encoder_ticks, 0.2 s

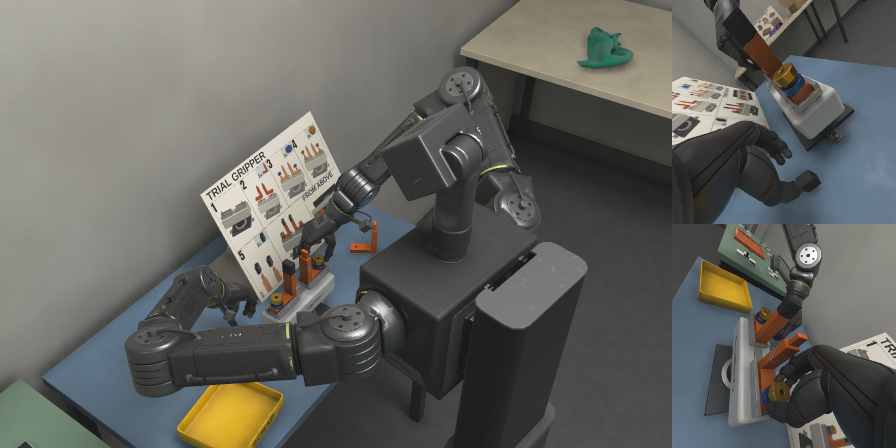R joints 117 37 -135 122 69 -21 37, 438 -59 903, 0 0 -100, 49 87 0, 21, tips 13 23 104, 20 56 105, 5 56 105, -9 35 50, -18 34 45. L joints 82 51 -106 100 108 -39 -45, 480 138 826, 0 0 -100, -17 99 0, 28, tips 12 -19 104, 20 -60 105, 6 -59 105, -8 -34 55, -18 -33 49. Torso joints 686. Base. Camera -456 753 2035, 55 -53 -65, -70 -71 -1
3375,2465,511,3439,2828,1806,2465,21,13,23,104,20,56,105,5,56,105,-9,35,50,-18,34,45,2985,2628,842,3191,3274,1608,1537,28,12,-19,104,20,-60,105,6,-59,105,-8,-34,55,-18,-33,49,686,0,0,2048

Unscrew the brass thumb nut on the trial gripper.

3356,2480,538,3450,2782,1766,2526,20,13,22,104,20,56,105,5,56,105,-9,36,49,-17,34,44,2986,2627,842,3191,3274,1607,1537,28,13,-19,104,20,-60,105,6,-60,105,-8,-34,56,-18,-33,49,686,0,0,2048
